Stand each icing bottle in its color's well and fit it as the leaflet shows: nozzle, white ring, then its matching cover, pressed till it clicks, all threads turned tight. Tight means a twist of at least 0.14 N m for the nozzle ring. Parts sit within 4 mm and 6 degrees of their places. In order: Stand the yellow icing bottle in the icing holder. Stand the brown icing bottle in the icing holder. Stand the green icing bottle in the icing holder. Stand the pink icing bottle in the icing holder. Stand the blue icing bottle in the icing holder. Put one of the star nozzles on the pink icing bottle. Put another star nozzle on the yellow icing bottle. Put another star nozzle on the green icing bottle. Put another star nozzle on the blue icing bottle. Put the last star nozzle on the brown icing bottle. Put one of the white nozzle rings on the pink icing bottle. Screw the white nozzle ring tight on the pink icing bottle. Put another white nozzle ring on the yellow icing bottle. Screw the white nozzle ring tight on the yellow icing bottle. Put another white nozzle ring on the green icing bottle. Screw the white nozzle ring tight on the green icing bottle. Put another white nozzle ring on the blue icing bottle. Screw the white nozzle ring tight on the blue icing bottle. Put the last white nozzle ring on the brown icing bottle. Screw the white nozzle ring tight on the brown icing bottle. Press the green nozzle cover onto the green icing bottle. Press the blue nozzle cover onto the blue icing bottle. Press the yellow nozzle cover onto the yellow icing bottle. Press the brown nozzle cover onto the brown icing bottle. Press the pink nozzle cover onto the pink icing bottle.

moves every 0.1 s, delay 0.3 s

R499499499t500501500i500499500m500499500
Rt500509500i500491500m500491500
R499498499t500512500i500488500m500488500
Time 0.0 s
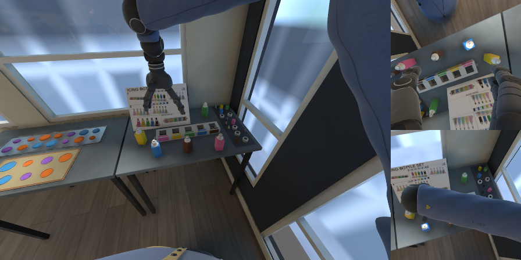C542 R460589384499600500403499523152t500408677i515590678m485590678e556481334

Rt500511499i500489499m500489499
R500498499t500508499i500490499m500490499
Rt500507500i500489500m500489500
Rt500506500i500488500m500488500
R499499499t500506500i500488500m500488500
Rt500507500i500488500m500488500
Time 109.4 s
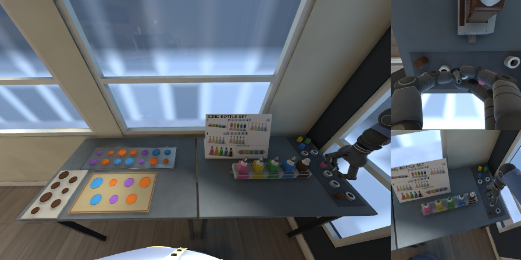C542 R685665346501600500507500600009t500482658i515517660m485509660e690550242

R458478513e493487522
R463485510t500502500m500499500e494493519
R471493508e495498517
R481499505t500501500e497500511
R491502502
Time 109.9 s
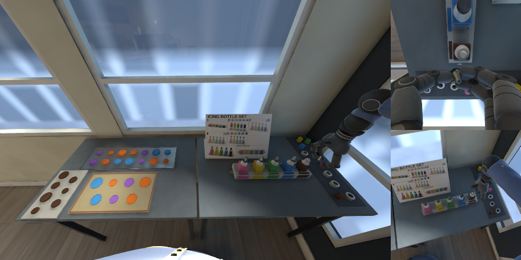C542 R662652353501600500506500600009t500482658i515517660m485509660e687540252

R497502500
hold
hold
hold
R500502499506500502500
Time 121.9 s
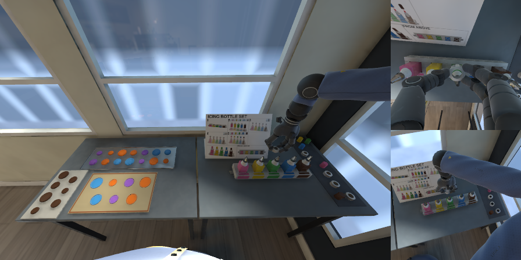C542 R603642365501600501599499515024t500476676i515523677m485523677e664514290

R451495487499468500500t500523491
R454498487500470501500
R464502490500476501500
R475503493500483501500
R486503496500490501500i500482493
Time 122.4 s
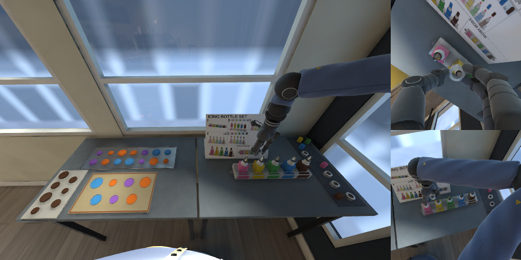C542 R576639359501600500571499571024t500476676i515523677m485523677e652508302

R494503498500495500500
hold
R498499499
hold
hold
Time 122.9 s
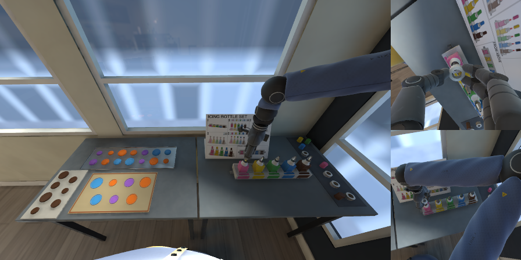C542 R566642356501600500551499586024t500476676i515523677m485523677e648508307

R497505497501500500500
R496512496e500507504
R497518497501500500500
R498519499
R499516499
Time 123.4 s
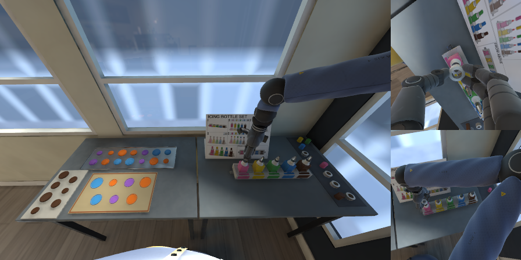C542 R566644355500600501551499586024t500476676i515523677m485523677e649508307

R499511499
R499506498
R499503499
R499504499
Rt500524490i500481493
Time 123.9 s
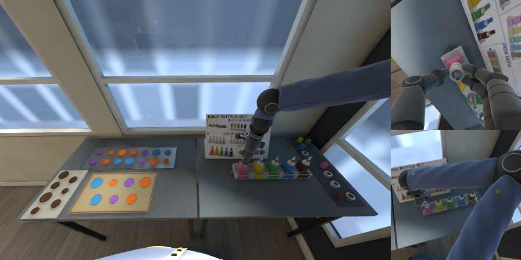C542 R565652355500600502552498586024t500476676i515523677m485522677e648514310

hold
hold
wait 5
R498500500500520499500
R498500500500540499500e500506503
R498500501500546500500
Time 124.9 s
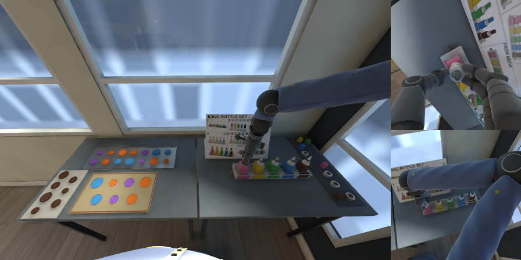C542 R565653355500600502552498586024t500476676i515522677m485523677e648515311

R498500501501547500500
R498500500501548500500e503509501
R499500501500548500500
R499500501500549499500
R499500501500549499500e503510501
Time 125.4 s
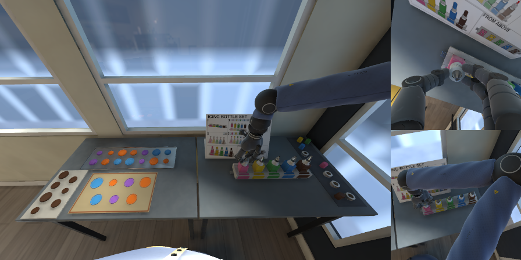C542 R565653356502600501596498529024t500476676i515522677m485523677e648518312

R499500501501549500500
R500500501501549500500m500480492e505511498
R500500500500549500500
R500500500500549500500
R500500499500549499500e506511498
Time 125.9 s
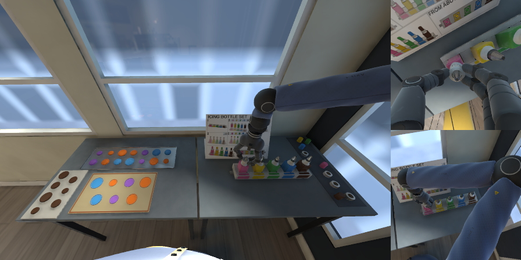C542 R566653357502600499575498434024t500476676i515522677m485523677e650522312

R500500499500550499500
R499500499500550500500e508509495
R500500498501549500500
R500500498500549499500
R500500498500548500500e507509495
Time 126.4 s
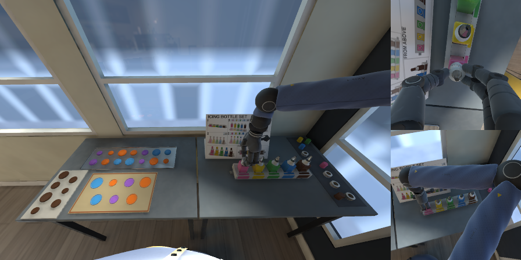C542 R567653357500600498492498400024t500476676i515522677m485523677e653527311

R500500498500548500500
R499500498500547500500
R499500498500547499500e506511497
R499500498500547499500
R498500498500548500500e505507496
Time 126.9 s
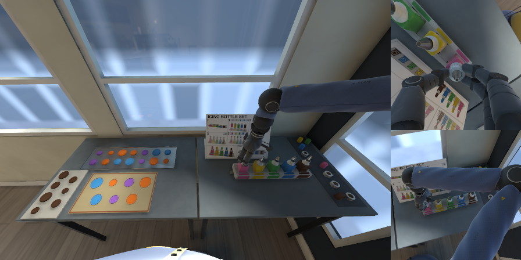C542 R567653356498600498422497438024t500476676i515522677m485523677e656530309

R499500497500548500500
R499500497500547500500
R498500498500547500500e503507498
R498500498500547499500
R497500498500547499500
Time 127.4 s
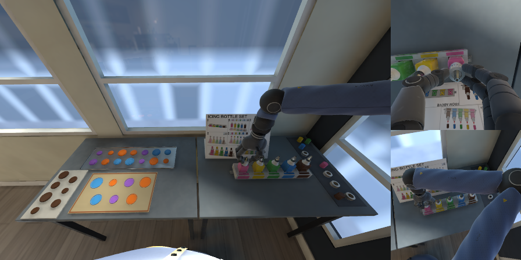C542 R567653355498600500403498522024t500476676i515522677m485523677e658534308

R497500498501547500500e502508499
R497500498501547500500
R497500498500548500500
R497500499500544500500e499507502
R497500499500527500500
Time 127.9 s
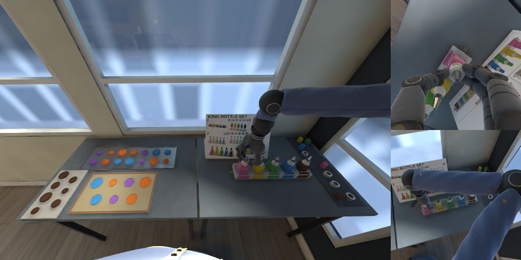C542 R566654355499600502456498590024t500476676i515522677m485523677e658537308

R497500498500510500500
R498500498
hold
Rt500519493i500486496m500484495
Rt500507498i500495499m500494499e500497499
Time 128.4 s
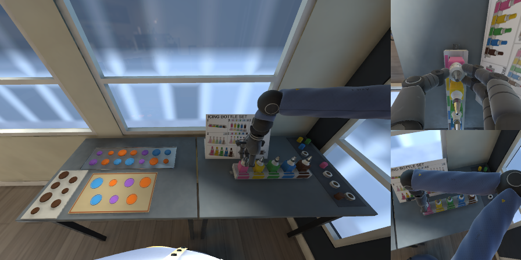C542 R566654355500600502506498600024t500476676i515522677m485523677e658539309

R499501499t500499500i500501500m500501500e499492499
Rt500498500i500502500m500502500e499491499
R499500498t500497500i500503500m500503500e498491499
Rt500497500i500503500m500503500
R499498499500497500500
R499498499500480500500
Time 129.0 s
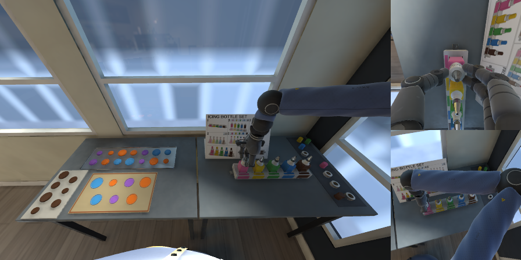C542 R566654355500600502506498600028t500474676i515524677m485525677e657536309

R500499499500463500500e502498497
R500499500499455500500t500499500i500501500m500501500
R500498500499454500500i500502500e500495498
R500499500500454500500t500499500m500501500
R500499501500454500500t500499500i500502500
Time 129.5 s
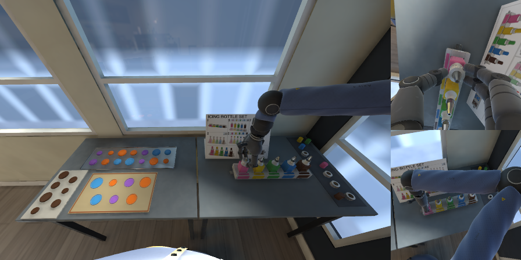C542 R566654355499600502468498595033t500471676i515526677m485528677e656533309

R500499500499454499500i500501501m500501500e499496501
R499498500500454499500i500501501e496492502
R498498501500454500500
R499499501500453500500e497496501
R499499500500453499500
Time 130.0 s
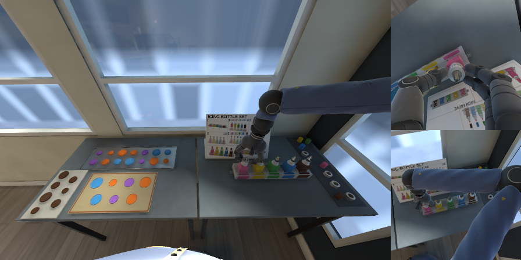C542 R567654355499600500410499543036t500470676i515529677m485529678e656530309

R498499500500453499500e496493502
R498499500500453500500
R498499500500453500500e498494500
R498498500500454500500
R498498500500455500500e503504499
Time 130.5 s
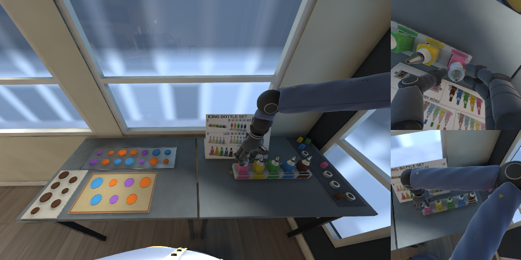C542 R566654356500600500410500457037t500469676i515529678m485529678e653526310

R499499499500455500500
R499499499500454500500
R498498500500453500500e498494500
R497499499500453500500
R498499499500452500500e497493500
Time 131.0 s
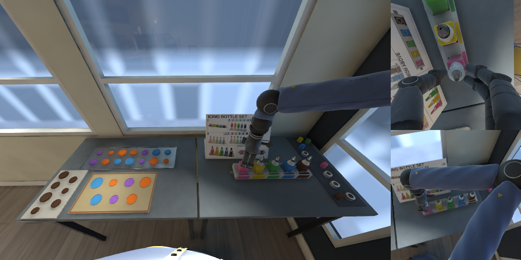C542 R566654356500600500485500401037t500469676i515529678m485529678e652524310

R498499499500452500500
R499498499500452500500
R499499498500452500500e498494499
R498499498499452500500
R498498499499452500500e498493500
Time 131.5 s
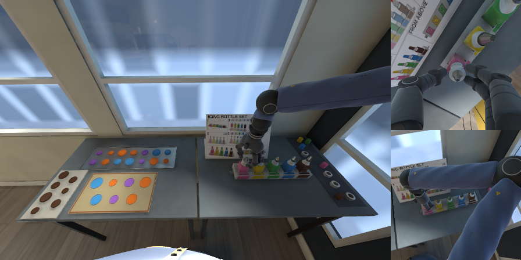C542 R566654356500600500562500422037t500469676i515529678m485529678e650521311

R499498499500452500500
R499498498500452501500e499493498
R499499498500452501500
R499499498500452500500
R499499499500452500500e496493500
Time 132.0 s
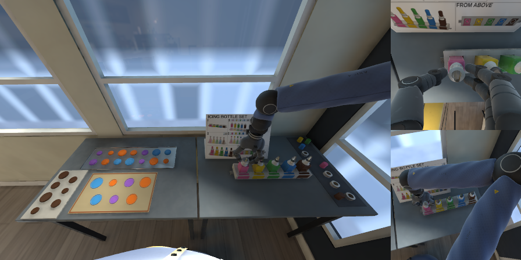C542 R566654356500600500599500511037t500469676i515529678m485529678e648515311

R499499499500457500500
R500498499500474500500
hold
R499499499
hold
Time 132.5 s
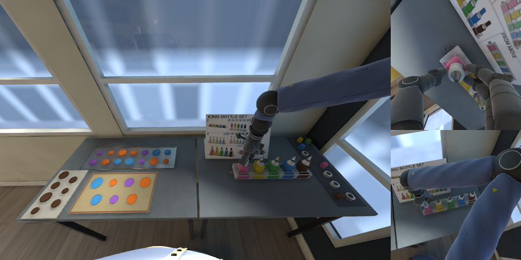C542 R566654355500600500561500579037t500469676i515529678m485529678e646512311

hold
Ri500499500
Rt500505500i500495500m500496500
R499499499
Ri500495500
Rt500499500i500496500m500496500
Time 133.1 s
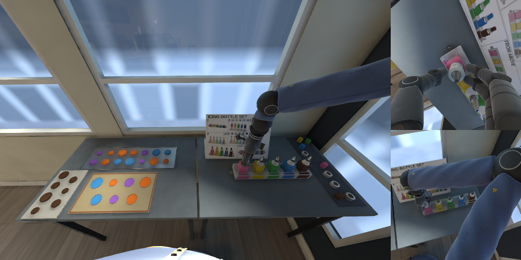C542 R566654355500600500555500583037t500470676i515529678m485529678e646512311

Rt500501500i500499500m500501501
R499498499500503500500t500512496i500492497m500493498
R498498499500519500500t500521492i500486494m500487495
R498499500500537499500t500517494i500487496m500488496e503507501
R498499500500546499500t500518493i500485495m500487496
R498498500500547500500t500521492i500483494m500485495e505509499
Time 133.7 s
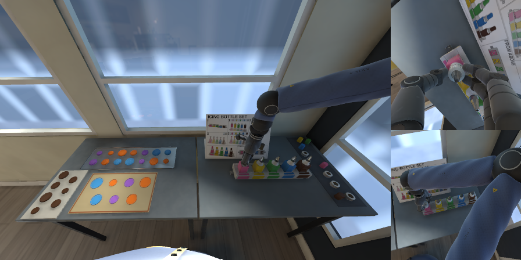C542 R566654355500600500557500582028t500474676i515524678m485525678e646512311

R499498500501548500500t500523490i500480493m500482494
R499498500501548499500t500526489i500478492m500480493
R499498500500548500500t500529486i500476490m500477491e505510499
R499499500500549500500t500528487i500477491m500478492
R499498500500548499500t500527487m500479492e505509499
